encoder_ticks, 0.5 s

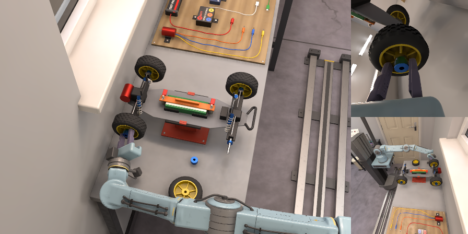R joints -7 87 -39 25 -80 85 39, 818 -192 118, 17 -99 1, 72 12 -69, 33. Torso joints 495. Base. Camera 473 459 1301, 14 -54 -83, -97 -23 -2
1970,3036,1604,2332,1141,3021,2490,33,495,0,0,2048

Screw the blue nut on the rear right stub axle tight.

1972,3044,1601,2323,1141,3067,1907,33,495,0,0,2048
